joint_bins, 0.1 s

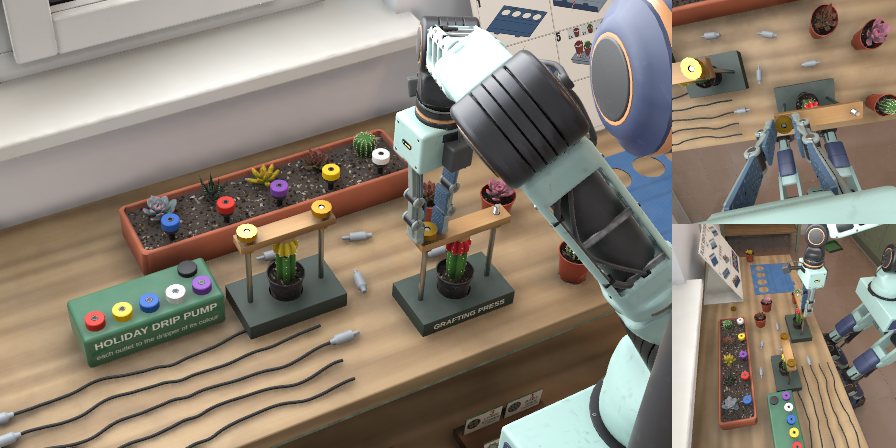R joints -76 36 -83 120 42 62 148, 410 70 175, 1 1 -100, 7 -100 -1, 27. Torso joints 290. Base. Camera -477 704 1183, 64 -36 -68, -47 -88 2

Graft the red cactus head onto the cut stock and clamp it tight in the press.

128 128 128 128 128 128 128 73 128 128 128 128
